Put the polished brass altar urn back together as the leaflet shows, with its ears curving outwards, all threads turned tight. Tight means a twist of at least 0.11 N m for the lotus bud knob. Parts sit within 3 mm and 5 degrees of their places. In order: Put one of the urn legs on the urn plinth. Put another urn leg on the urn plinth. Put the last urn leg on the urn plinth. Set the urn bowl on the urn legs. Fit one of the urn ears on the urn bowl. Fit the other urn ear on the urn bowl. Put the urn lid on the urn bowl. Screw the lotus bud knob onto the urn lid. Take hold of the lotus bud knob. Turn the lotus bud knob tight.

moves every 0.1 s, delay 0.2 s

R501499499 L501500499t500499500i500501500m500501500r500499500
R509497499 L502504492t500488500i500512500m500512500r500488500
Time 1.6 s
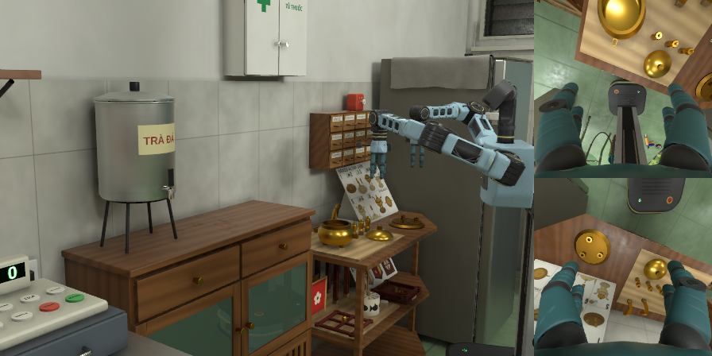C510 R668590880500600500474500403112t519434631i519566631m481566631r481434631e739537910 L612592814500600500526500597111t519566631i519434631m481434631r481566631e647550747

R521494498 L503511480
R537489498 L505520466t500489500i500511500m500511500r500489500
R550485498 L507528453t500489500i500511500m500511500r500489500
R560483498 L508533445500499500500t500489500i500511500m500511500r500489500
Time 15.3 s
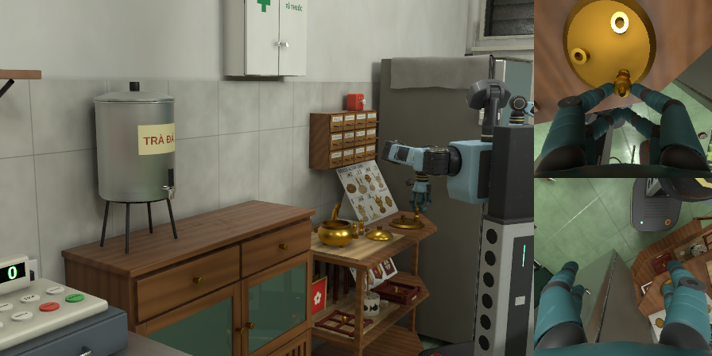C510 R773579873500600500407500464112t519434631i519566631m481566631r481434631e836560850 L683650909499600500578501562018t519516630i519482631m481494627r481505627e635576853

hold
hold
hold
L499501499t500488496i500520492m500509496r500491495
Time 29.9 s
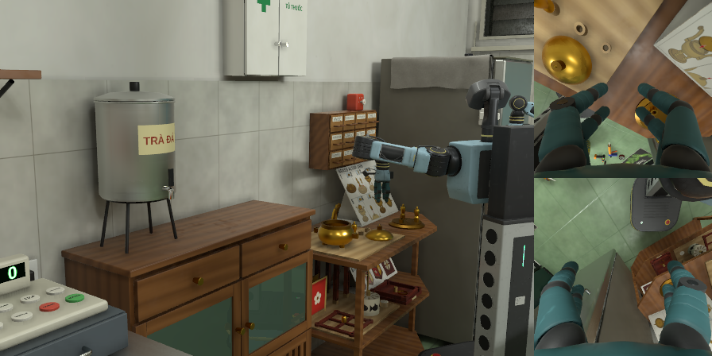C510 R773578872500600500407500464112t519434631i519566631m481566631r481434631e836561850 L627632880500600501495499600037t519527631i519473631m481473631r481527631e595567807

L453510450499470500500
L454511451498470500500
L458515455498472500500
L463519460499475500500
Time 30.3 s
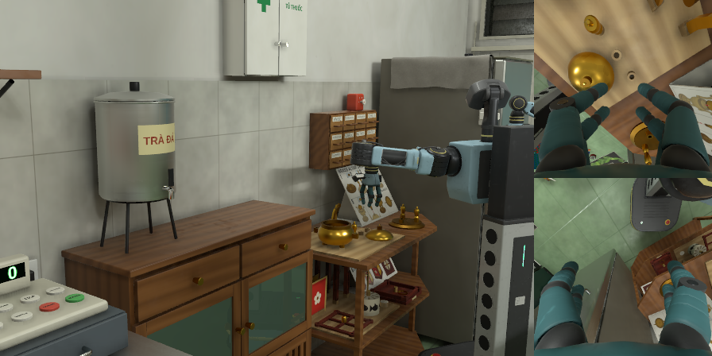C510 R773578872500600500407500464112t519434631i519566631m481566631r481434631e835561850 L612634865500600501463499593037t519527631i519473631m481473631r481527631e593572788

L473523470499482500500
L483524480499488500500
L491518490
hold
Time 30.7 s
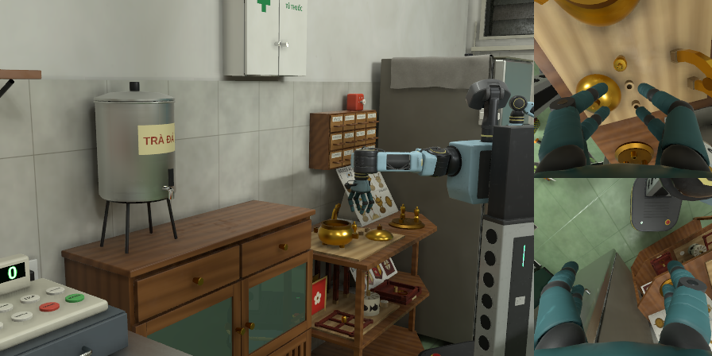C510 R772578872500600500407500464112t519434631i519566631m481566631r481434631e835561850 L600640853501600501441500581037t519527631i519473631m481473631r481527631e594576777

L499504498500499501500
hold
hold
hold
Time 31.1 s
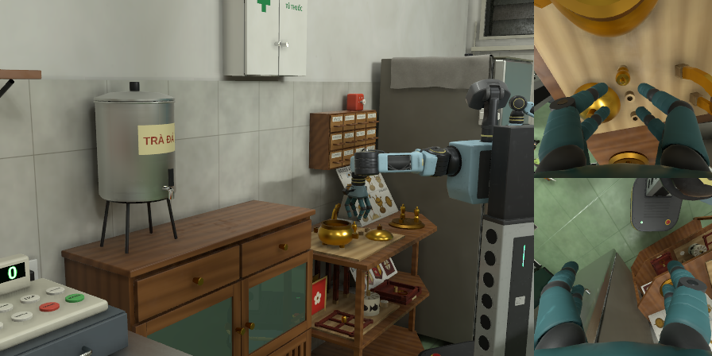C510 R772578872500600500407500464112t519434631i519566631m481566631r481434631e835560850 L599644852500600500438500578037t519527631i519473631m481473631r481527631e594577777

L501510499
L501520500t500494500i500506500m500506500r500495500
L501527500t500488500i500512500m500512500r500489500
L500527500i500512500r500489500
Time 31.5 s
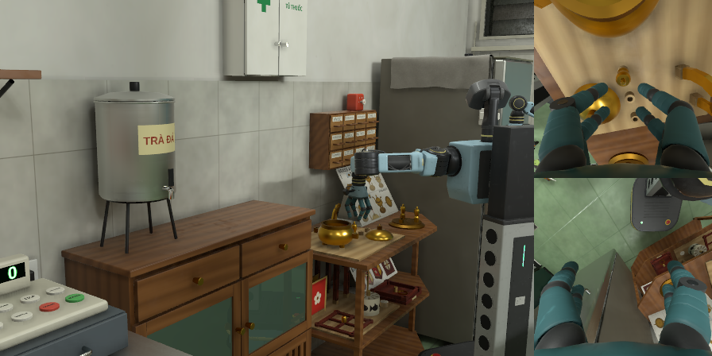C510 R773578872500600500407500464112t519434631i519566631m481566631r481434631e835560850 L599645852500600500438500578037t519527631i519473631m481473631r481527631e594577777

L500520499501500500500t500494498i500509498m500508498r500492498
Lt500497500i500504500m500503500r500497500
Lt500493498i500510497m500507498r500493498
Lt500491498i500511497m500507498r500493498
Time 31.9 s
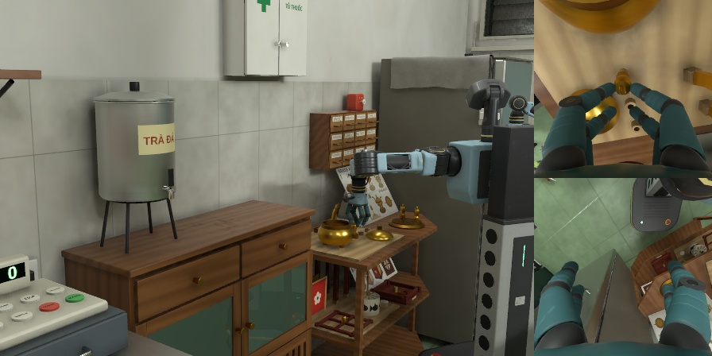C510 R773578872500600500407500464112t519434631i519566631m481566631r481434631e835560850 L599652852500600500438500578019t519518631i519482631m481485630r481516630e593578778

Lt500490496i500512495m500508497r500493497
Lt500490497i500514495m500506498r500494498
Lt500489496i500515494m500505498r500495498
Li500517494m500504498r500496498
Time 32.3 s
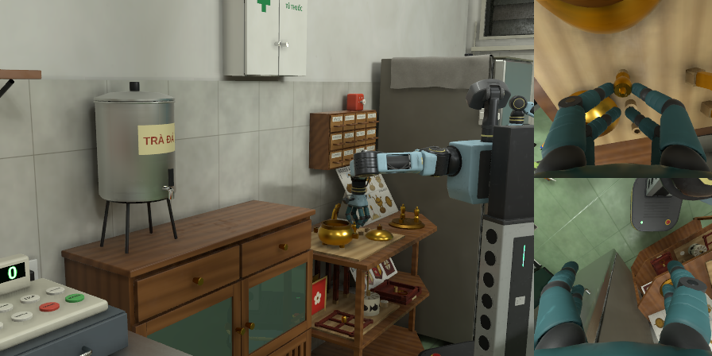C510 R773579872500600500407500464112t519434631i519566631m481566631r481434631e835560850 L599654852500600500438500578019t519517631i519482631m481492628r481509628e593578779

L500499499t500488496i500518494m500505498r500495498
L500488499t500487495i500519492m500506497r500494497
L501474500t500486495i500520492m500507497r500493497
L505458504500499500500t500485494i500522491m500508496
L512449509500497500500i500523490r500492496
